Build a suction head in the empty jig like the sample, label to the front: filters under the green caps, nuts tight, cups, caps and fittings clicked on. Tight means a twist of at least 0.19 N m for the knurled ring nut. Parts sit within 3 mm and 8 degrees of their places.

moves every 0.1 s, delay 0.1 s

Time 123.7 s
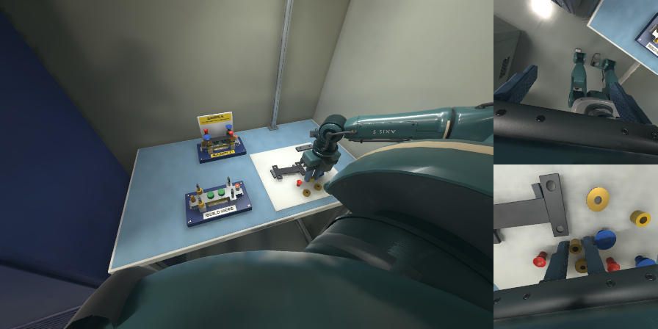C545 R560618347501600498595499531025e613532305 L418538257500600499582500557110e385498191 E466546

R500500500500500500500
hold
hold
hold
R500493500
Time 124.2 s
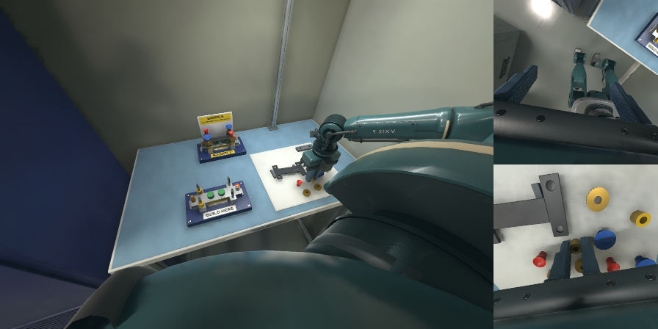C545 R560618347501600498595499531016e613532305 L418538257500600499582500557110e385498192 E466546

R498485500
R493475498
R486469497
R475472495
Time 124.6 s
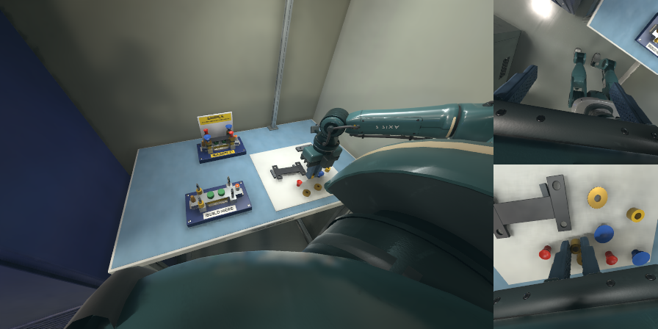C545 R558612347501600498595499531016e614532304 L418538257500600499582500557110e385498191 E466546

R465479493
R456486493
R450491492
R447492490
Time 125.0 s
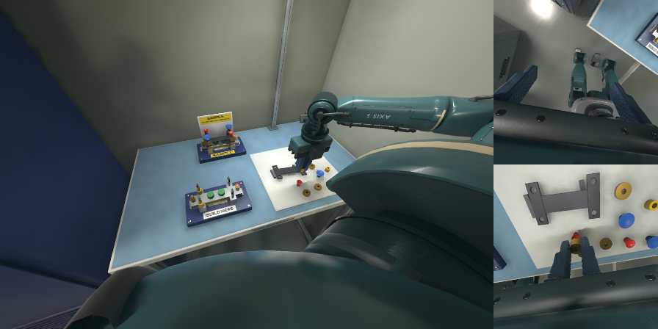C545 R544601344502600498595499531016e610535311 L418538257500600499582500557110e385498192 E466546

R447492490e465516539
R449492491
R448492491
R448492490
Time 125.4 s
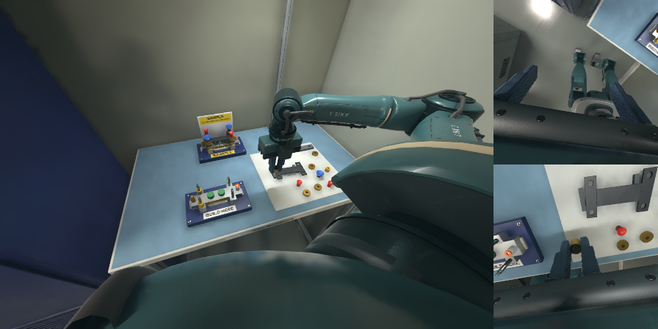C545 R521598340502600499595498531016e595543328 L418538257500600499582500557110e385498192 E466546

R449492491
R452492492
R457493492
R466495494
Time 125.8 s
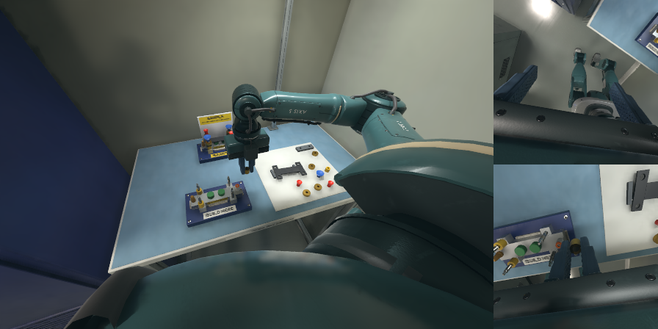C545 R499594337503600500595498531016e573548340 L418538257500600499582500557110e385498191 E466546

R475499495
R485503497
R493506499
R498505500
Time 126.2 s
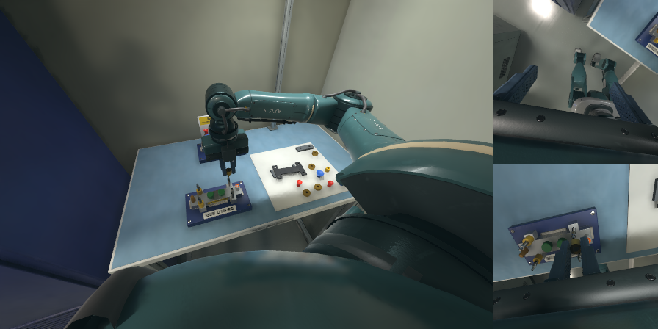C545 R487593334502600500595498531016e561549344 L418538257500600499582500557110e385498192 E466546

hold
hold
hold
R500502500
R500505500
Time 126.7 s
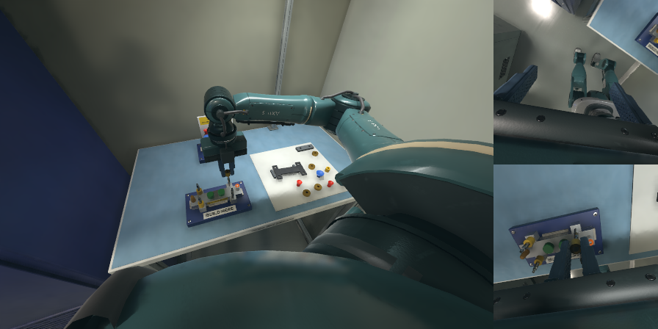C545 R487595334502600500595498531016e560550344 L418538257500600499582500557110e385498192 E466546

R500506500
R500505500
R500505500
R500505500
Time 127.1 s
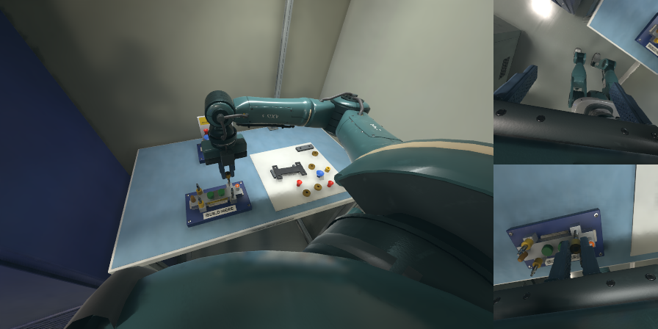C545 R487597334502600500595498531016e560550344 L418538257500600499582500557110e385498191 E466546

R500505500
R500505500
R500506500
R500506500
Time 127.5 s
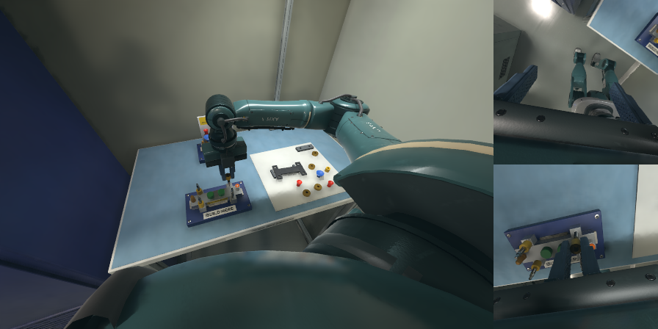C545 R487599334502600500595498531016e560551343 L418538257500600499582500557110e385498192 E466546

R500506500
R500505500
R500505500
R500505500
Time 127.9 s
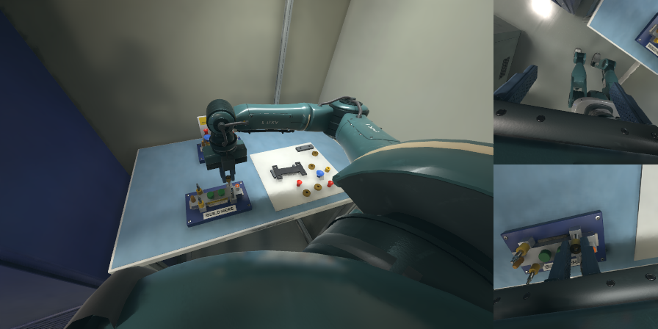C545 R487602334502600500595498531016e561552343 L418538257500600499582500557110e385498192 E466546

R500505500
R500505500
R500506500
R500506500
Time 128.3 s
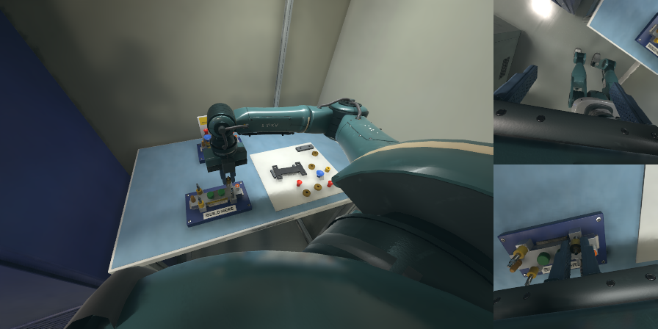C545 R487604334502600500595498531016e561553343 L418538257500600499582500557110e385498192 E466546

R500505500
R500505500
R500505500
R500505500
